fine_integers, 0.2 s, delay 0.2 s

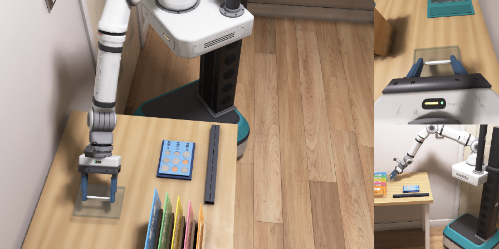R 617 518 48, 42 60 -68, 83 -56 1, 69. Base. Camera 699 1153 1123, -32 -54 -78, -86 51 0
61691,51788,4793,-22835,-12124,-10018,6900,0,0,0

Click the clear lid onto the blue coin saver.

57022,51274,6488,-20245,-14858,-9151,5939,0,0,0
